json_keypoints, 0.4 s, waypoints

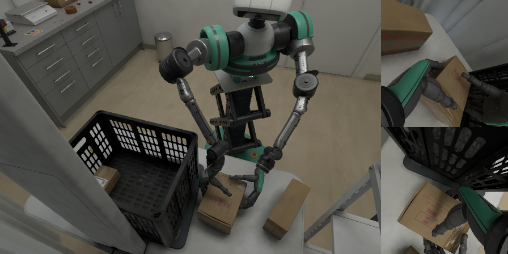R 554 -362 102, 50 31 -80, -48 -67 -56, 96, tips 15 -12 123, 21 109 123, 4 111 124, -12 109 121, -28 104 102. L 564 -277 95, -10 -96 -25, -92 -1 40, 96, tips 15 12 123, 21 -108 123, 4 -111 124, -13 -109 121, -28 -104 102. Camera 918 -519 934, -66 14 -73, 26 96 -6
{"right": {"points": [493.2, -399.1, 198.9, 581.8, -322.7, 135.1, 525.7, -400.3, 69.7], "thumb": [15.0, -12.0, 123.0], "index": [21.1, 109.5, 122.7], "middle": [4.0, 110.9, 124.2], "ring": [-12.4, 109.1, 120.7], "little": [-28.1, 104.4, 102.2]}, "left": {"points": [575.4, -161.5, 124.3, 510.6, -277.8, 118.2, 616.7, -276.7, 71.5], "thumb": [15.0, 12.0, 123.1], "index": [21.1, -108.4, 123.1], "middle": [4.2, -110.6, 124.3], "ring": [-12.5, -109.1, 121.1], "little": [-28.1, -104.4, 102.2]}}

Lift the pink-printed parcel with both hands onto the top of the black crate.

{"right": {"points": [489.3, -391.8, 260.2, 576.5, -314.6, 198.0, 525.7, -387.8, 133.4], "thumb": [14.9, -12.0, 123.1], "index": [20.9, 97.5, 127.1], "middle": [3.7, 96.6, 127.0], "ring": [-12.3, 102.0, 122.5]}, "left": {"points": [557.2, -165.3, 184.4, 493.2, -280.9, 180.4, 594.2, -282.1, 134.8], "thumb": [15.0, 11.9, 123.1], "index": [20.7, -100.5, 126.0], "middle": [3.5, -97.1, 127.0], "ring": [-13.0, -102.1, 123.1]}}
